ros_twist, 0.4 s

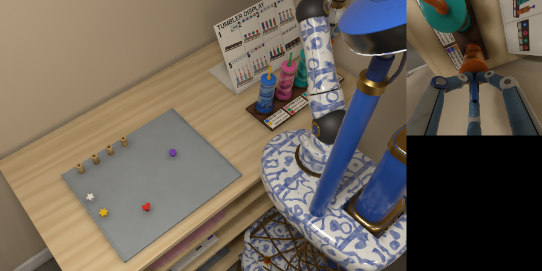R 401 -434 1050, 0 -3 -100, 61 -79 3, 7, tips 0 -12 146, 11 6 145, -9 5 146. Base. Camera -294 767 2084, 48 -38 -79, -64 -77 -2

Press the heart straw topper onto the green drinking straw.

twist: {linear: {x: 0.000, y: 0.004, z: 0.124}, angular: {x: 0.00, y: 0.00, z: 0.00}}
gripper: {position: 0.037}
thumb: {thumb_x: 0.000, thumb_y: -0.036, thumb_z: 0.001}
index: {index_x: 0.031, index_y: 0.017, index_z: 0.003}
middle: {middle_x: -0.032, middle_y: 0.018, middle_z: 0.000}
cmd_vel: {linear: {x: 0.000, y: 0.000}, angular: {z: 0.000}}
